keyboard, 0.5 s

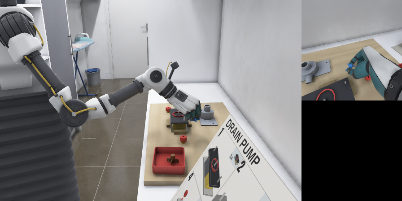R 160 401 945, 35 86 38, 75 -1 -67, 3, tips 15 33 124, 16 56 126, 6 45 63, -10 42 57, -22 41 51. Base. Camera 1390, -1 33 94, 100 3 0

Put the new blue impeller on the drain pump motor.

> a43 r18 w80 e1 x3
